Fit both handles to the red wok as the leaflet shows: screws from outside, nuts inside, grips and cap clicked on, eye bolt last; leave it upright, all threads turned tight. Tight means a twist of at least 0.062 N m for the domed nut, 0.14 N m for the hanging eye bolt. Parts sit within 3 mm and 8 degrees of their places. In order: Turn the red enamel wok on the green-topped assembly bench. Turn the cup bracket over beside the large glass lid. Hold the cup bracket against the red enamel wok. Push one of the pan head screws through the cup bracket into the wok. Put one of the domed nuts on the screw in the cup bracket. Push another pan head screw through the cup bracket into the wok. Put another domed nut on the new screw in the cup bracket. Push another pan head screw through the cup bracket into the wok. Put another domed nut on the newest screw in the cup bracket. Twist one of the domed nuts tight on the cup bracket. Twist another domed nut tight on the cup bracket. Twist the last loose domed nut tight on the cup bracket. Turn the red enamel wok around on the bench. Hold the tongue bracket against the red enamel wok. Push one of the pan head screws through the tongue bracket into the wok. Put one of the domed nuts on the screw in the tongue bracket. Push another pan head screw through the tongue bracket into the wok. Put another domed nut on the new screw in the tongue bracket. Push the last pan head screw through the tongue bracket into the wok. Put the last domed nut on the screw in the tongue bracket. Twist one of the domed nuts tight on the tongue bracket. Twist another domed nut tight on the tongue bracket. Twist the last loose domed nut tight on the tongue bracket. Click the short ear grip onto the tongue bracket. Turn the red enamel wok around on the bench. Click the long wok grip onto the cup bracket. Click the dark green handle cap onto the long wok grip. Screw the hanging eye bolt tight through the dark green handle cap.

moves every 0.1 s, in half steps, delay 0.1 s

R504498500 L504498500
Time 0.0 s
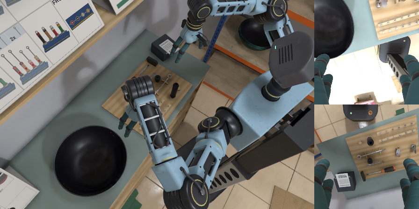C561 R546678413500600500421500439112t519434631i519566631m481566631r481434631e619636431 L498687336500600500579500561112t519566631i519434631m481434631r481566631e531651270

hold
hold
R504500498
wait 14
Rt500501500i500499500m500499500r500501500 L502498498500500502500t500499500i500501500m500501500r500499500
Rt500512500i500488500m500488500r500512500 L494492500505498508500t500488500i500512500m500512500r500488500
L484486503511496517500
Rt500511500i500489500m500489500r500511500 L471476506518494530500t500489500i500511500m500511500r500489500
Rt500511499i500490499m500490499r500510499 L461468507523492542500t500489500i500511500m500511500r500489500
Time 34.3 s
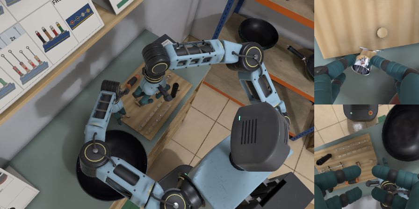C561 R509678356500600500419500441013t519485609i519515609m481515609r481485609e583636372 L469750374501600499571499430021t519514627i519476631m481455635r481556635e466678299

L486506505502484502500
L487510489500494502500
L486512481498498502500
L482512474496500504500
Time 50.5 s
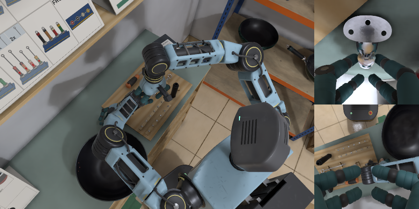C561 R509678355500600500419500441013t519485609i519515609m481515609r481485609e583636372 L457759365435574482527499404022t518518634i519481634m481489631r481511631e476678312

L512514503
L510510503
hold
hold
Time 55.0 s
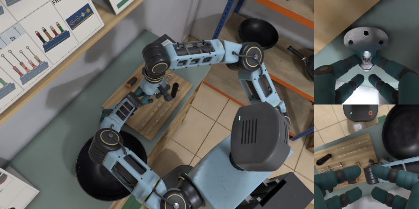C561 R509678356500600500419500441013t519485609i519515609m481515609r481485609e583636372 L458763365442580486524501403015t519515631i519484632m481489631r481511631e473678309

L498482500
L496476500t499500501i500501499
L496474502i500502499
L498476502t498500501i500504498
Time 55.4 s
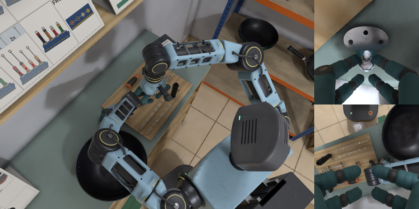C561 R509678356500600500419500441013t519485609i519515609m481515609r481485609e583636372 L457760365442581486524501403016t519516631i519483632m481489631r481511631e473677308

L500480502t499498500i500506498
Lt499497499i500507498
Lt501495498i500508498
L502496498
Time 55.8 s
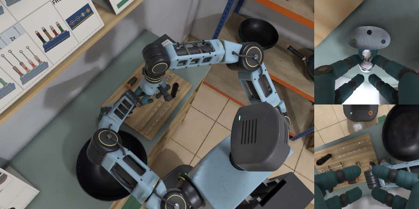C561 R509678356500600500419500441013t519485609i519515609m481515609r481485609e583636372 L456757365442580486524501403017t517517632i519484631m481489631r481511631e472676307

hold
hold
hold
R509516507500508500500
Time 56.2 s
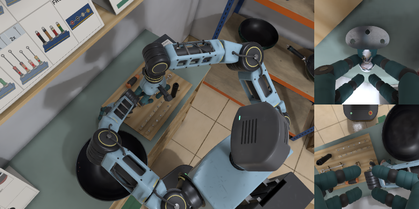C561 R509678356500600500419500441013t519485609i519515609m481515609r481485609e583636372 L456757365442580486524501403016t518517632i519484631m481489631r481511631e472676307

R517534517502518500500
R530562530502532498500e527506532
R539582543504542498500e535508539
R544596550504550498500e539512541
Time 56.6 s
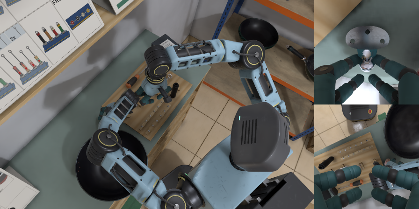C561 R511684359501600501413501450013t519485609i519515609m481515609r481485609e585637375 L456757365442580486524501403016t518517632i519484631m481489631r481511631e472676307

R548604552504552498500e539516541
R548606552504552498500e535518539
R548606552506552498500e531520535
R546606552506552498500e526520530
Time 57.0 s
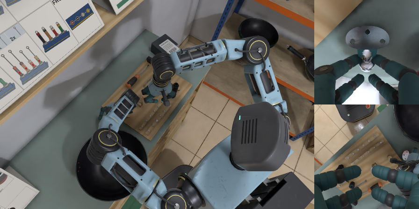C561 R518700367502600503403503476013t519485609i519515609m481515609r481485609e591639381 L456757365442580486524501403016t518517632i519484631m481489631r481511631e472675307

R546606552506552498500
R546606552506550498500
R548606552508550499500
R548606554508548501500e512524521
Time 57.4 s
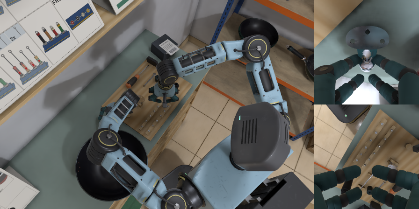C561 R525718376504600505400504505013t519485609i519515609m481515609r481485609e595642386 L456757365442580486524501403016t518517632i519484631m481489631r481511631e472675307

R548606554508548501500
R546604552508548501500
R546604552508548501500e509552533
R546604552508546501500e517572541
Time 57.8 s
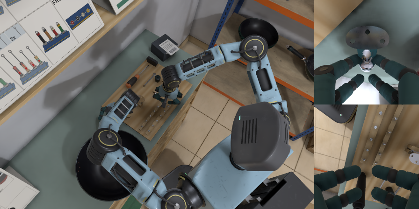C561 R532733384506600508404503529013t519485609i519514609m481515609r481485609e597646390 L456757365442580486524501403016t518517632i519484631m481489631r481511631e472675307

R544602550508544501500e523582544
R539588543508538503500e521576536
R531568533508530503500e520566528
R520542520e515544517
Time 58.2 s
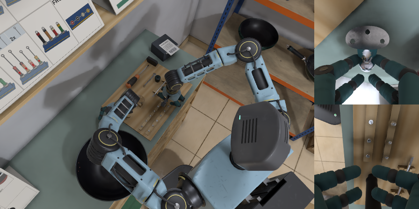C561 R539751393508599510416501553013t519485609i519514609m481514609r481485609e600657396 L456757365442580486524501403016t518517632i519484631m481489631r481511631e472675307

hold
R504506502
hold
R500500498500500500500
hold
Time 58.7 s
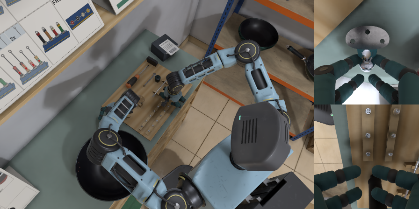C561 R541755395508599512418500558013t519485609i519514609m481514609r481485609e602663398 L456757365442580486524501403016t518517632i519484631m481489631r481511631e472675307

R502504498
R502512500
R500526500
R498540502
R498548502e488544505
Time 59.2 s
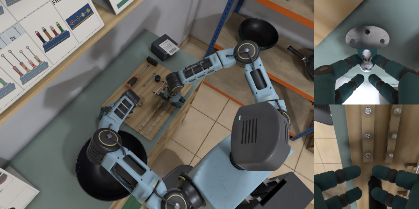C561 R541757395508599511419500558013t519485609i519514609m481514609r481485609e602664398 L456757365442580486524501403016t518517632i519484631m481489631r481511631e472675307

R500548502e495550508
R500538500
R502526500
R500514498
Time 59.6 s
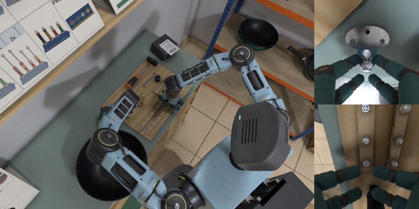C561 R540764396508599511418500558013t519485609i519514609m481514609r481485609e601670399 L456757365442580486524501403016t518517632i519484631m481489631r481511631e472675307

hold
hold
R502500498
hold
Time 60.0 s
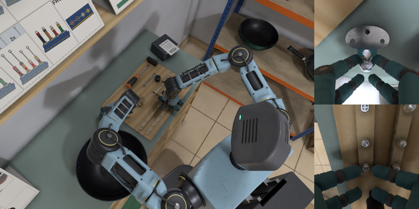C561 R540766396508599511418500558013t519485609i519514609m481514609r481485609e600672399 L456757365442580486524501403016t518517632i519484631m481489631r481511631e472675307

hold
Rt500505500i500495500m500495500r500505500
hold
Rt500505500i500495500m500495500r500505500
Rt500505500i500495500m500495500r500505500
Rt500505500i500495500m500495500r500505500
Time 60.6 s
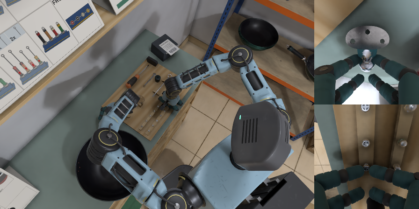C561 R540766396508599511418500558005t519489609i519511609m481511609r481489609e601672399 L456757365442580486524501403016t518517632i519484631m481489631r481511631e472675307

Rt500499500i500500499m500495500r500505500
Rt500500499i500498498m500499498r500501498
Rt500502497i500496496m500497496r500503496
Rt500504499i500495498m500496497r500504497
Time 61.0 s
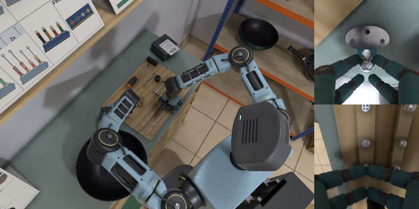C561 R540766396508599511418500558000t519492609i519508609m481507610r481493610e601672399 L456757365442580486524501403016t518517632i519484631m481489631r481511631e472675307

Rt500504499
hold
R502498498i500494497m500496498r500504498
R502496498i500494496m500496497r500504497
